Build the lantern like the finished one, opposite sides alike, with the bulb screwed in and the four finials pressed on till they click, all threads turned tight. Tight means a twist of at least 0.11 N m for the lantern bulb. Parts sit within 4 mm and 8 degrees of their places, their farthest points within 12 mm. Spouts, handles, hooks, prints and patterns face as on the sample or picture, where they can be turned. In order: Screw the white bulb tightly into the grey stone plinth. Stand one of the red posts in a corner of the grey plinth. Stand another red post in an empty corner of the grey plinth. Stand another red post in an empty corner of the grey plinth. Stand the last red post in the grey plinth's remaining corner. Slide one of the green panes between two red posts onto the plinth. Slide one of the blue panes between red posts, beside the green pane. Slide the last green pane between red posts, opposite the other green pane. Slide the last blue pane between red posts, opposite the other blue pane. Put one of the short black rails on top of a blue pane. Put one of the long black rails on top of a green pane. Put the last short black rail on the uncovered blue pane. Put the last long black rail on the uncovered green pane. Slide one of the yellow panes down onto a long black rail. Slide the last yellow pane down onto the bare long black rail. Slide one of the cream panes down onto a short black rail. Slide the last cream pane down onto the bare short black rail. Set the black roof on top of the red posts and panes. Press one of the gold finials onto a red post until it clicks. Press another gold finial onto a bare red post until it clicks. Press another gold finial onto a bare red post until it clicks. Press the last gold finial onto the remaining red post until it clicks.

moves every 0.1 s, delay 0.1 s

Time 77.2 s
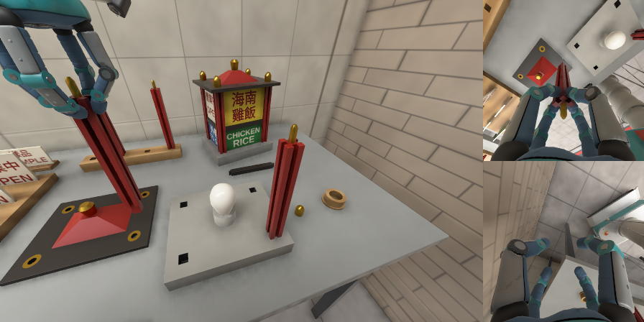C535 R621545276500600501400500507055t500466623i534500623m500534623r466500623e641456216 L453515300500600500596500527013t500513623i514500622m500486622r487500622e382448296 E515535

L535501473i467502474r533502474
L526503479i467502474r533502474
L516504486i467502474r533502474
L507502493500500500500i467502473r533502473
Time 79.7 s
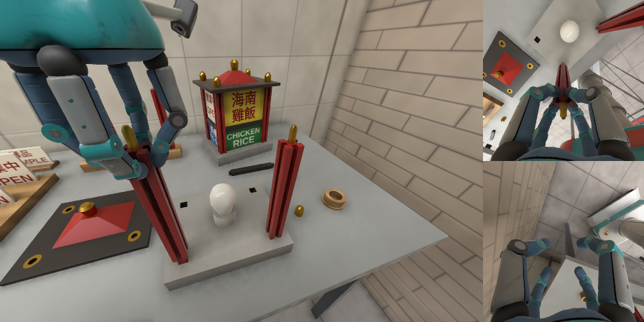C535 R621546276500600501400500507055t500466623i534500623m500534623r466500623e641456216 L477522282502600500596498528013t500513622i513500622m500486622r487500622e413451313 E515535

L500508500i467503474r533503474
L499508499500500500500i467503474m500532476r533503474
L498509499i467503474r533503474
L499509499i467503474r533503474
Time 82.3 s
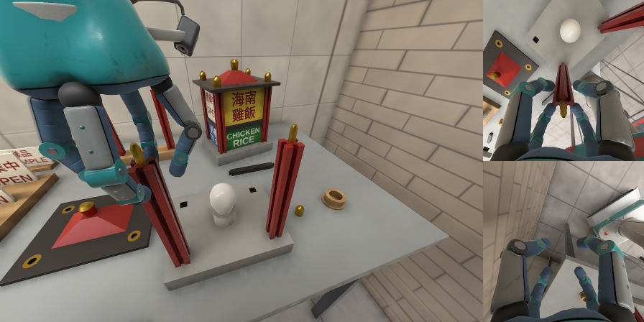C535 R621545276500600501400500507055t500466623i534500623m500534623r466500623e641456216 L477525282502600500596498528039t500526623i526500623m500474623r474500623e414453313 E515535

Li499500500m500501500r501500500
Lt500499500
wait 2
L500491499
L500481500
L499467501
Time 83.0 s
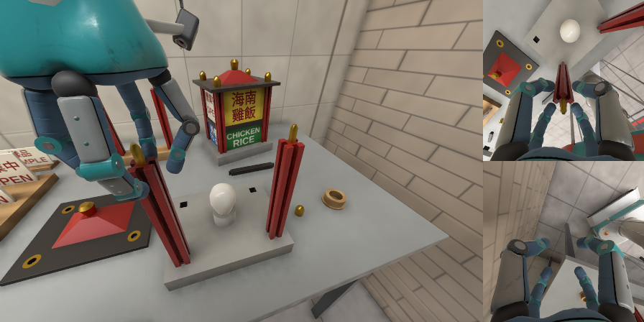C535 R621545276500600501400500507055t500466623i534500623m500534623r466500623e641456216 L477521282502600500596498528038t500526623i526500623m500474623r474500623e413451313 E515535

L497459505t500505500i505500500m500496500r495500500
L492464519t500506500i506500500m500494500r494500500
L487476534
L482488545e467500486
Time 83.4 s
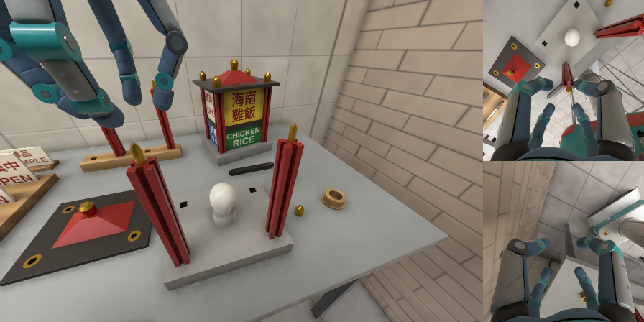C535 R621545276500600501400500507055t500466623i534500623m500534623r466500623e641456216 L474507290502600500596498528048t500531623i530500623m500470623r469500623e403444307 E515535

L480496549e471505488
L480499550e476507490
L480499550e482507492
L480500550e487506494
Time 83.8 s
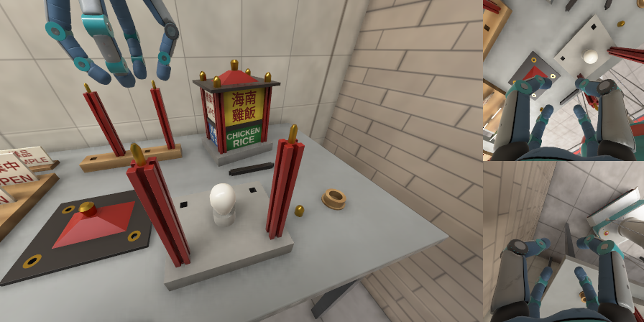C535 R621545276500600501400500507055t500466623i534500623m500534623r466500623e641456216 L466506309502600500596499529050t500532623i532500623m500468623r468500623e394445304 E515535

L481499550501501500500
L480500551
L480501551
L480502550
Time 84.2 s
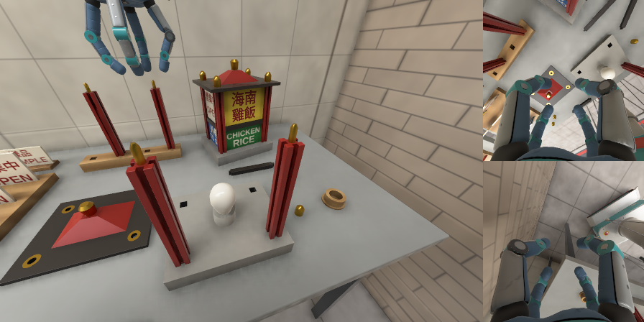C535 R621545276500600501400500507055t500466623i534500623m500534623r466500623e641456216 L456507334501600500596499528050t500532623i532500623m500468623r468500623e390449302 E515535

L481503550
L481505550
L480507550
L481509547501500501500
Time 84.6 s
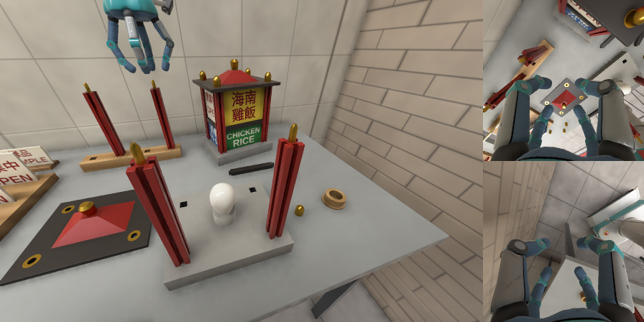C535 R621545276500600501400500507055t500466623i534500623m500534623r466500623e641456216 L447509356501600499596499528050t500532623i532500623m500468623r468500623e394453306 E515535

L483509543
L487507532
L491505521
L496503510
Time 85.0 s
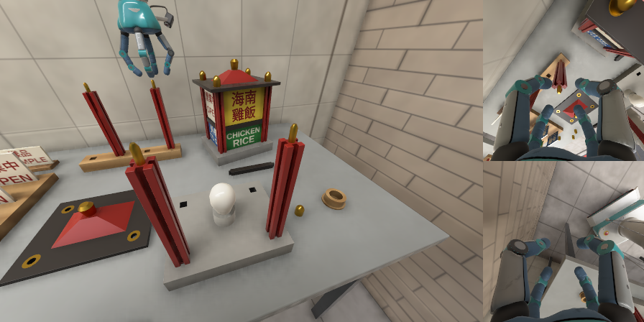C535 R621545276500600501400500507055t500466623i534500623m500534623r466500623e641456216 L441513370500600499596500528050t500532623i532500623m500468623r468500623e401457310 E515535

L499500502
hold
hold
hold
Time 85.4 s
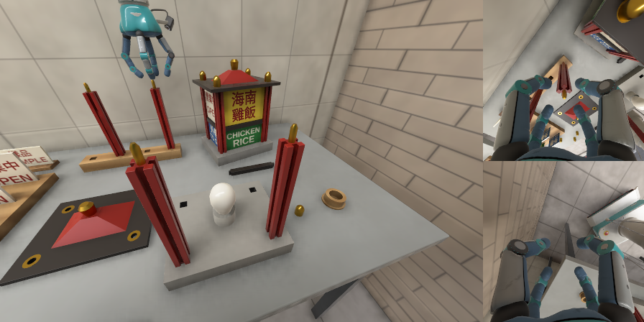C535 R621545276500600501400500507055t500466623i534500623m500534623r466500623e641456216 L440514371500600500596500528050t500532623i532500623m500468623r468500623e401458310 E515535

hold
L498503495500501500500
L496510491t500496500i496500500m500504500r504500500
L496517492t500495500i495500500m500505500r505500500e492502496
L498520494e496504499
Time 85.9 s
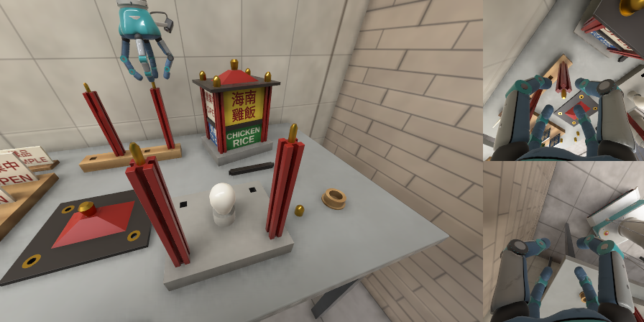C535 R621545276500600501400500507055t500466623i534500623m500534623r466500623e641456216 L439517369500600500596500527047t500530623i530500623m500470623r470500623e398458309 E515535

L500519497t500496500i495500500m500505500r505500500e499508501
L499516499t500493498i490500497m500510497r510500497
L499509499t500498500i498500500m500502500r502500500
Lt500493498i490500497m500510497r510500497
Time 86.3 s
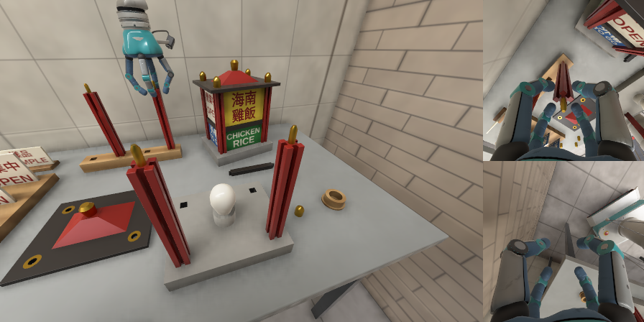C535 R621546276500600501400500507055t500466623i534500623m500534623r466500623e641456216 L439525368500600500596500527036t500525623i524500623m500475623r475500623e398461309 E515535

Lt500502501i503500501m500497501r497500501
Lt500498501i499500501m500501501r501500501
Lt500498501i499500502m500501502r501500502
hold
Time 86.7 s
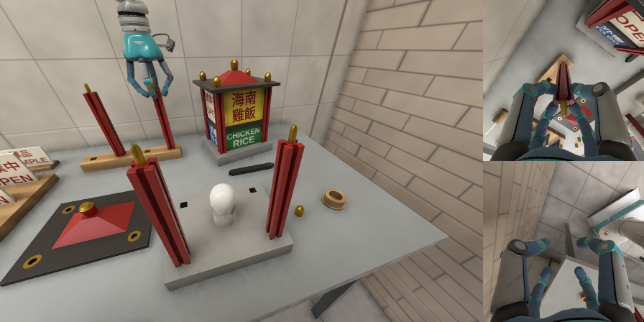C535 R621546276500600501400500507055t500466623i534500623m500534623r466500623e641456216 L439526368500600500596500527030t500522623i522500623m500478623r478500622e398461309 E515535

Lt500495500i496500500m500504500r504500500
Lt500496500i495500500m500505500r505500500
Lt500496500i495500500m500505500r505500500
Lt500495500i495500500m500505500r505500500
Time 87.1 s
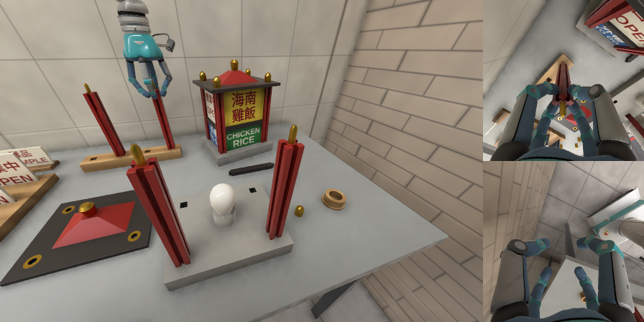C535 R621546276500600501400500507055t500466623i534500623m500534623r466500623e641456216 L439526368500600500596500527020t500517623i517500623m500483623r483500623e398461309 E515535

Lt500499500m500501500r503500500
Lt500491495i485500492m500515492r515500492
Lt500481488i472500481m500528481r528500481
Lt500474481i464500470m500536470r536500470
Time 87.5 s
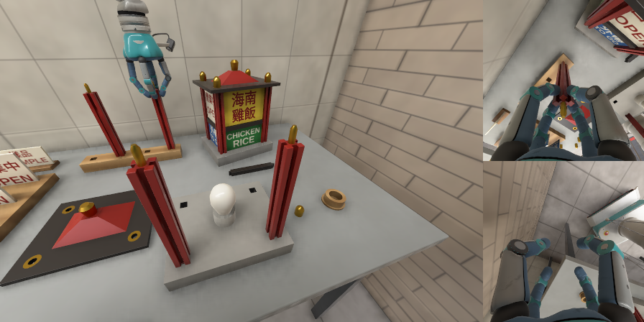C535 R621546276500600501400500507055t500466623i534500623m500534623r466500623e641456216 L439526368500600500596500527016t500515623i515500623m500485623r485500623e398461309 E515535

Lt500476482i466500471m500534472
Lt500477483i466500472m500533473r533500472
Lt500477484i467500473m500533474r533500473
hold
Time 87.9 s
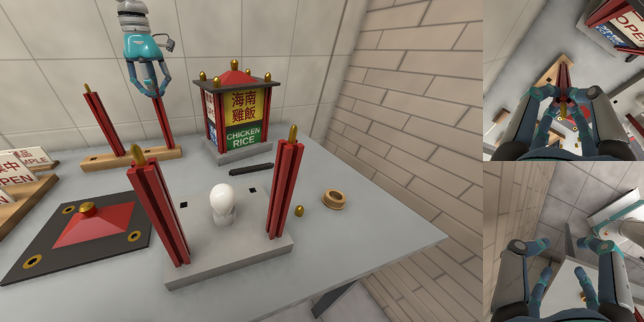C535 R621546276500600501400500507055t500466623i534500623m500534623r466500623e641456216 L439526368500600500596500527013t500513621i513500622m500487622r487500622e398461309 E515535

L500497499
L500490499
L501481499
L503468497
L509461493
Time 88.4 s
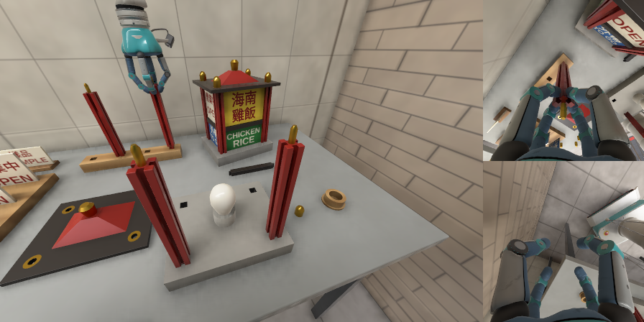C535 R621546276500600501400500507055t500466623i534500623m500534623r466500623e641456216 L439521367500600500596500527013t500513622i513500622m500487622r487500622e398458309 E515535

L522472483
L535489473
L542499468
L543502467
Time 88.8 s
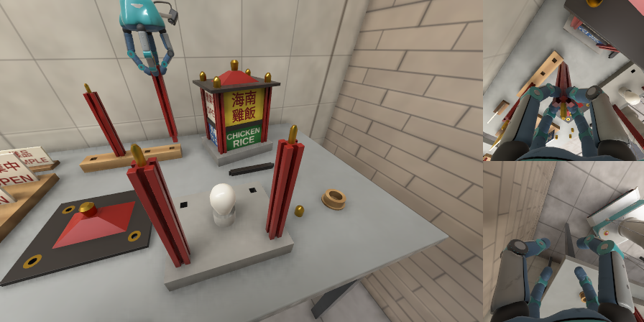C535 R621546276500600501400500507055t500466623i534500623m500534623r466500623e641456216 L451512360500600500596500527013t500513622i513500622m500487622r487500622e400454309 E515535

L543503467
L543503467500499500500
L543503467e522497507
L543503467e525497507
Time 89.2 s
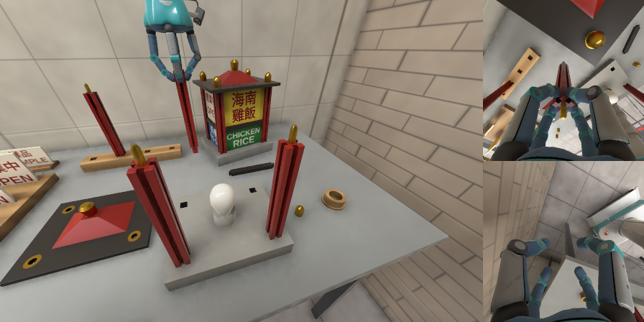C535 R621546276500600501400500507055t500466623i534500623m500534623r466500623e641456216 L470514346500600501596500528013t500513621i513500622m500487622r487500622e408454312 E515535

L543503468e528498507
L542503468
L540503469
L537502472
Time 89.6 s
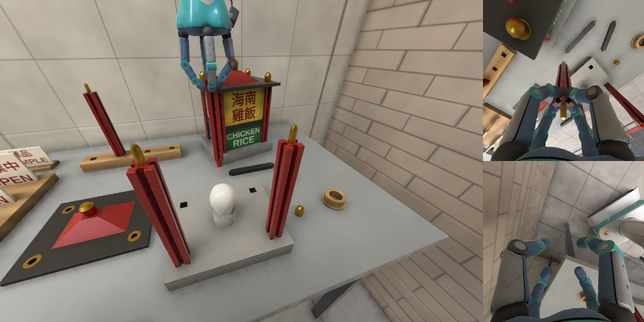C535 R621546276500600501400500507055t500466623i534500623m500534623r466500623e641456216 L489516332500600500596500528013t500513621i513500622m500487622r487500622e421453315 E515535

L528503479
L517504487
L507502494
L502499498
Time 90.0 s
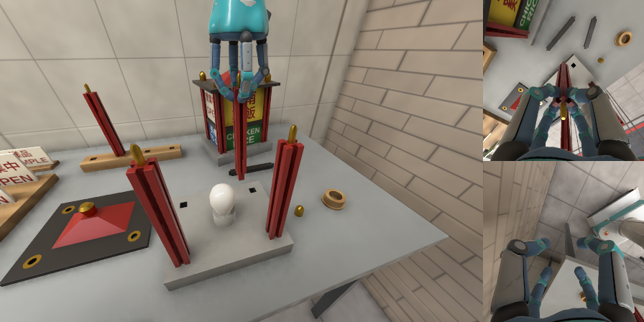C535 R621546276500600501400500507055t500466623i534500623m500534623r466500623e641456216 L499517325500600500596500528013t500513621i513500622m500487622r487500622e428454315 E515535

hold
hold
L504499495499500500500
L508500491
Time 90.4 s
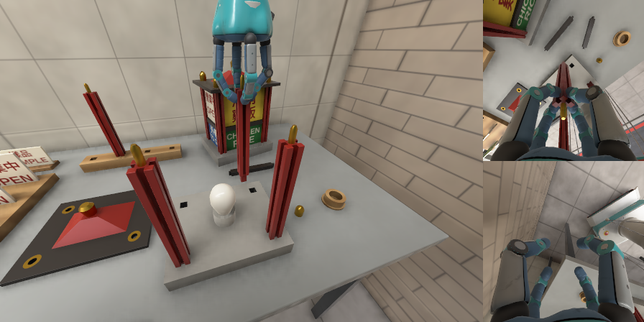C535 R621546276500600501400500507055t500466623i534500623m500534623r466500623e641456216 L500518325500600500596500528013t500513621i513500622m500487622r487500622e429454315 E515535

L512501488500499501500
L513502488500499501500
L510503491
L505503494
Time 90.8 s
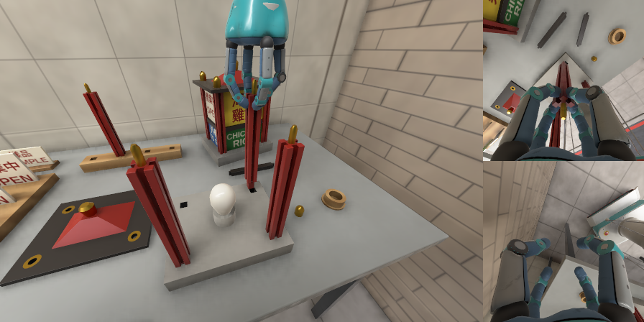C535 R621546276500600501400500507055t500466623i534500623m500534623r466500623e641456216 L506519320499600499596501529013t500513621i513500622m500487622r487500622e434455316 E515535

L502502497
hold
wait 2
L499499499
L499502499
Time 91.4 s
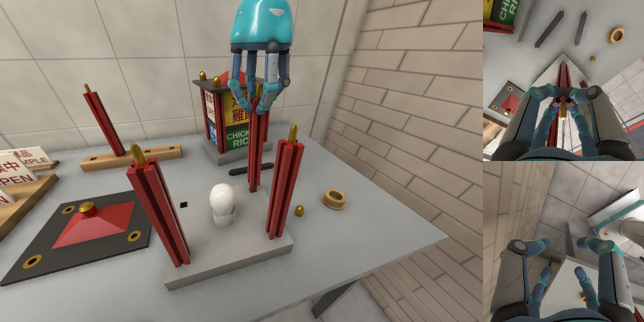C535 R621546276500600501400500507055t500466623i534500623m500534623r466500623e641456216 L506520319499600499596501529013t500513621i513500622m500487622r487500622e435456316 E515535

L500504499
L500504499
L500505499
L499507499499500501500
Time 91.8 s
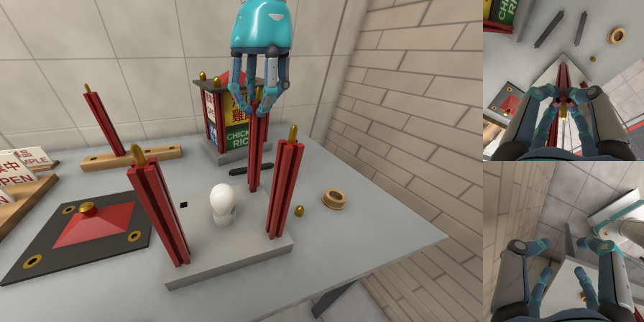C535 R621546276500600501400500507055t500466623i534500623m500534623r466500623e641456216 L506521319499600500596501529013t500513621i513500622m500487622r487500622e435457316 E515535

L499508499
L499509499
L499510499
L499510499
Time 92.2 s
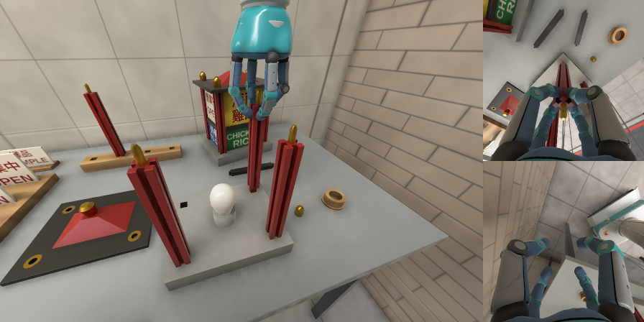C535 R621546276500600501400500507055t500466623i534500623m500534623r466500623e641456216 L506523319499600499596501529013t500513621i513500622m500487622r487500622e436458316 E515535

L499511499
L499511499
L498511499
L498511499
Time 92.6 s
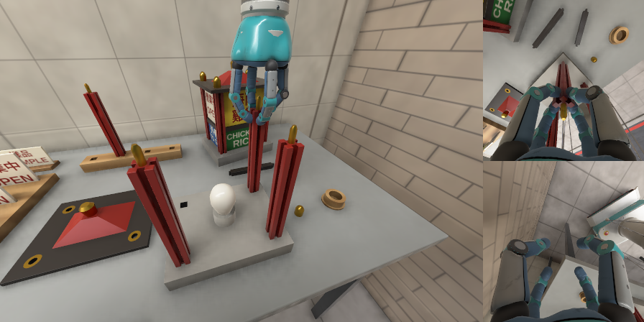C535 R621546276500600501400500507055t500466623i534500623m500534623r466500623e641456216 L507525319499600499596501529013t500513621i513500622m500487622r487500622e436459316 E515535

L499511499
L499512499
hold
L498512499
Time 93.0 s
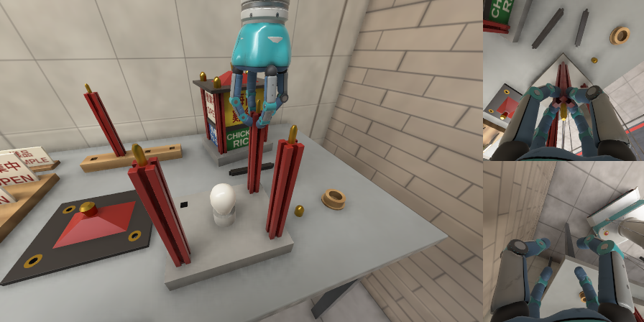C535 R621546276500600501400500507055t500466623i534500623m500534623r466500623e641456216 L507526320499600500596501529013t500513621i513500622m500487621r487500622e436459317 E515535

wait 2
L498508499
L498504499
L498500499
L499497499t500482489i473500482m500526482r526500482
L499497499t500494497i490500495m500510495r510500495
